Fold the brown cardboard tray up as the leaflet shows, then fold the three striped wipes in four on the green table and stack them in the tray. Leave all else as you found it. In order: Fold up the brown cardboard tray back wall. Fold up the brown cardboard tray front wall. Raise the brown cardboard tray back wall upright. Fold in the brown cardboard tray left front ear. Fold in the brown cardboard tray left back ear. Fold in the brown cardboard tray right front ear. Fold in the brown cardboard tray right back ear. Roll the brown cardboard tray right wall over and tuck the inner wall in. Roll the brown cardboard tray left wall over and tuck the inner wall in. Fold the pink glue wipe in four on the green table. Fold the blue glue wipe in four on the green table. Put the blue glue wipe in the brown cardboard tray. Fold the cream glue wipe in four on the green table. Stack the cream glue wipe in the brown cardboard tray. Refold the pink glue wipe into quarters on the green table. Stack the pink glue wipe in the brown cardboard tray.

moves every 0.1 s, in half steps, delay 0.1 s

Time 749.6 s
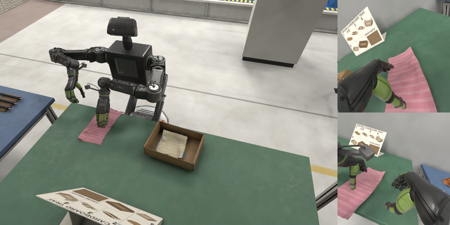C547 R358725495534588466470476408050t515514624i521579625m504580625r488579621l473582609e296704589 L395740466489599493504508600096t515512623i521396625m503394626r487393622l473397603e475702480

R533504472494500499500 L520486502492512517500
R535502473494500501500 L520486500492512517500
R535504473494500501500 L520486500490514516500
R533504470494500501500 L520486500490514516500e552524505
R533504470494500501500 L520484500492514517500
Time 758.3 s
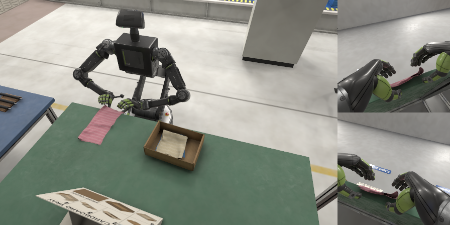C547 R392752504516504401498400496050t515514624i521579625m504580625r488579621l473582609e324749589 L415753497428505431501600505050t515486624i521421625m504421625r488420622l473418610e522751527

R498498491 L496496491
R496498491 L498496491
R496498491 L498496491
R497498493 L498496491
R499496496 L497498493
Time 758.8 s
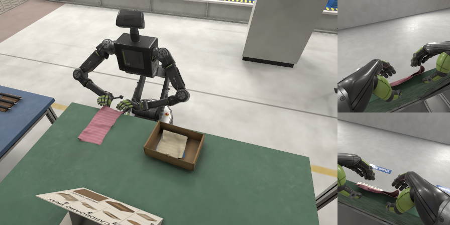C547 R391752502516504401498400496050t515514624i521579625m504580625r488579621l473582609e324748588 L414753494428505431502600505050t515486624i521421625m504421625r488420622l473418610e521751526

R498496498 L499498496
hold
R500498500
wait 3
R502498502
L500498502
R502500502
hold
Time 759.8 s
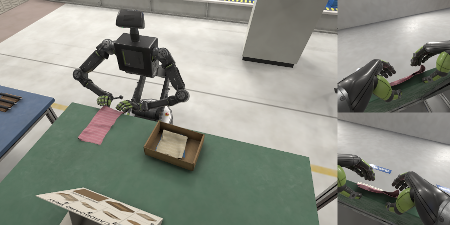C547 R391752501516504401498400495050t515514624i521579625m504580625r488579621l473582609e324748588 L413753493428505431501600505050t515486624i521421625m504421625r488420622l473418610e520751526

hold
hold
Rt500507500i500495500m500495500r500495500l500495500 Lt500495500i500505500m500505500r500505500l500504500
hold
Ri500495500m500495500r500495500l500495500 Lt500495500i500505500r500505500
Rt500504500i500495500m500495500r500495500l500495500 Lt500496500i500505500m500504500r500506500l500503500
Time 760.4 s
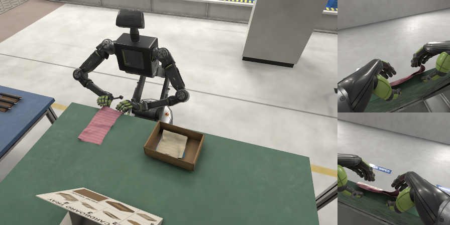C547 R391752501516504401498400495040t515520624i521575625m504575625r488575621l473578609e325748588 L413753493428505431501600505042t515482624i521425625m504425625r488424622l473421610e520751526

Rt500504500i500495500m500495500r500495500l500495500 Lt500496500i500505500m500504500r500506500l500504500
Ri500495500m500495500r500495500l500495500 Lt500496500i500505500m500504500r500506500
Rt500504500i500495500m500495500r500495500l500495500 Lt500496500i500505500m500504500r500506500l500504500
Rt500504500i500495500m500495500r500495500l500495500 Lt500496500i500505500m500504500r500506500l500504500
Rt500504500i500495500m500495500r500495500l500495500 Lt500496500i500505500m500504500r500506500l500504500
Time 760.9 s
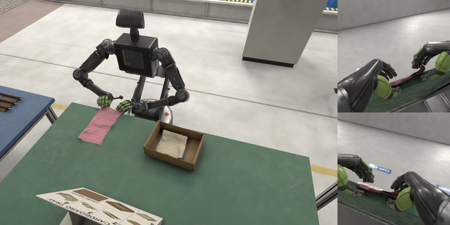C547 R391752501516504401498400495028t515525624i521568625m504568625r488568621l473570609e325748588 L413753493428505431501600505030t515476624i521433625m504431625r488433622l472426610e520751526

Rt500504500i500495500m500495500r500495500l500495500 Lt500495500i500505500m500504500r500506500l500504500
Rt500505500i500495500m500495500r500495500l500495500 Lt499495500i500505500m500504500r500506500l500505500
Rt500505500i500495500m500495500r500495500l500495500 Lt499495500i500505500m500504500r500506499l500505500
Rt499505500i500495500m500495500r500495500l500495500 Lt500495500i500505500m500504500r500506499l500506500
Rt499505500i500495500m500495500r500495500l500495500 Lt500495500i500505500m500504500r500506500l500506500
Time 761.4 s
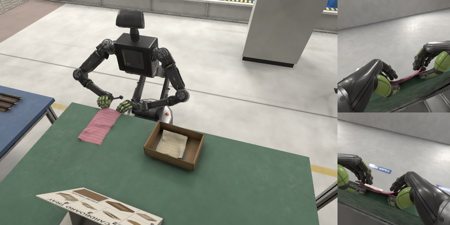C547 R391752501516504401498400495014t516532625i521560625m504560625r488560622l473563609e325748588 L413753493428505431501600505016t515469625i521440625m504437625r487441622l472433610e520751526

Rt500505500i500495500m500495500r500495500l500495500 Lt500495500i500505500m500504500l500506500
Rt500505500i500495500m500495500r500495500l500495500 Lt500495500i500505500m500504500r500507499l500506500
Rt500505500i500495500m500495500r500495500l500495500 Lt500495500i500505500m500505500r500502499l500506500
Rt500505500i500494500m500495500r500495500l500495500 Lt500495500i500506500m500505500l500506500
Rt500506500i500494499m500494500r500495500l500495500 Lt500495500i500506499m500505500l501506500
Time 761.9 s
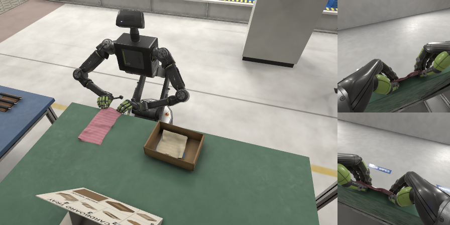C547 R391752501516504401498400496001t515538625i521554626m504554626r487553622l473555609e325748588 L413752494428504431501600505002t515462625i521447626m504443625r487443623l472443610e520751526

Rt500508499i500493498m500493499r500494499l500495500 Lt500494500i500506499m500505500l501506500
Rt500507498i500496499m500497498 Lt500492499m500506499l501506499
R500500500t501514495i499492497m500495496 Lt500496499m500507499
Rt502521493i499488496m500493496 Li499502499m500508498l500501499
Rt502523491i498487495m500492496r501495498 Lt501488496i499506498m500504498r501503499l500502499
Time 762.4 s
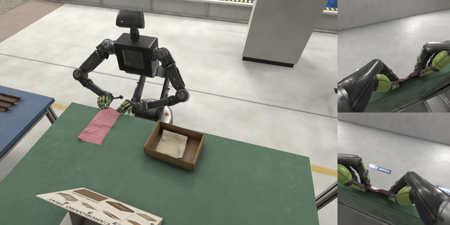C547 R391752501516504401498400496000t515538626i521552626m504553626r487551623l473549609e324748588 L413752494428504431501600504000t515464626i522450625m504446627r487443623l472449610e520751526

Lt501480494i499508497m500505497r501504499
R500502500i498487495 Lt501482495i499506498m501504497r501503499l500501500
Lt501482494i499508497m501505497
Lt502482494m501506497r500503499
Lt502481493i499510496
Lt502480493m500507497
Lt502479493i499511496
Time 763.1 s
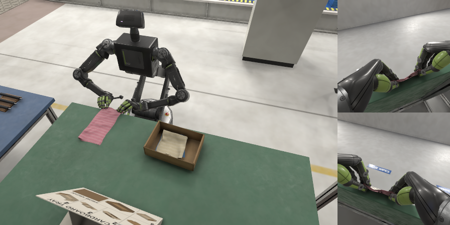C547 R391752501516504401498400496000t514538626i521551626m503552626r486550623l473549609e324748588 L413752494428504431501600504000t515462626i521449626m504445627r487445622l473451609e520751526

Lt502478492i499513495r501504498
Lt502477492
Lm501508496
Lr500503499
Lr500502499
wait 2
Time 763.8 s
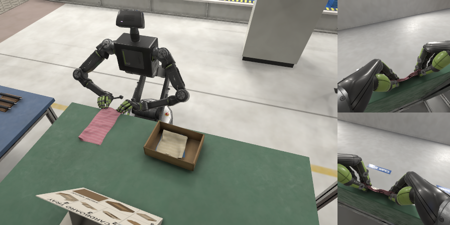C547 R391752501516504401498400496000t514538626i521551626m503552626r486550623l473549609e324748588 L413752494428504431501600505000t515461626i523449626m505445627r488445622l473451609e520751526

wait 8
R500492502506500499500 L500492500505500497500
R500480502511498498500 L502480502509500496500e510484494
R499466504513498495500 L502466502513500497500
R499456504518500494500r501497499 L501454504515500495500
R499452504520500494500e481468504 L502450502518500494500
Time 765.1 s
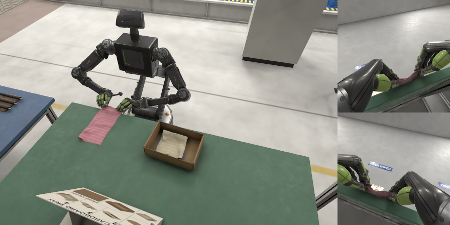C547 R391747501517512402495401487000t515538625i521551626m503552626r487547621l473549609e322746589 L414748494428511431504599512000t515460626i523449626m505445627r488447621l473451609e522748525

R500454502522500494500 L500452500522502492500
R498458498524500493500 L499456496524502493500
R497460493524500491500 L499460496524500493500
R498460491524500491500 L497460493524500491500
R498460491526500493500 L498460491526500491500
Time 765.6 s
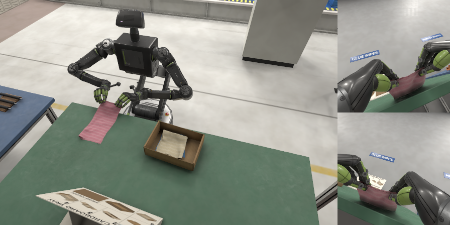C547 R391736501519531407489407466000t514538626i521551626m503552626r488546621l473549609e318738590 L413737493429531436511594533000t515460626i523449626m505445627r488447621l473451609e526741523

R497460493526500493500 L498460491526500491500e499456477
R497462493526500491500 L497462493524500491500
R496462491526500491500e492448482 L498462491524500491500
R496464491526500491500e494446482 L498464491526500491500
R498466491524500491500e495450485 L498464491526500491500
